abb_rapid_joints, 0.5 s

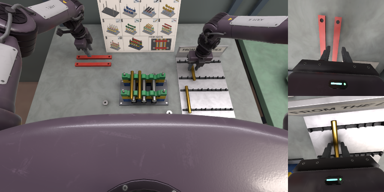R joints 89 35 -126 72 -54 9 -50, 545 -279 24, 0 0 -100, 1 -100 0, 30. L joints 84 18 -130 34 -59 30 27, 639 313 50, 0 0 -100, 100 1 0, 38. Torso joints 841. Base. Head 0 68. Camera 116 0 671, 37 0 -93, 0 -100 0
T_ROB_R: MoveAbsJ [89.1,35.1,-126.3,72.5,-54.2,9.5,-49.7], vmax, fine, tool0;
T_ROB_R: g_MoveTo 30.2;
T_ROB_L: MoveAbsJ [84.4,18.4,-130.1,34.0,-58.6,29.9,26.6], vmax, fine, tool0;
T_ROB_L: g_MoveTo 37.6;
Set_torso [841.4];
Set_base [0.0,0.0,0.0];
Set_head [0.0,67.9];

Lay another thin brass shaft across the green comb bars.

T_ROB_R: MoveAbsJ [88.2,34.7,-126.4,71.6,-53.5,9.3,-49.9], vmax, fine, tool0;
T_ROB_R: g_MoveTo 0.2;
Set_base [0.2,0.0,0.0];
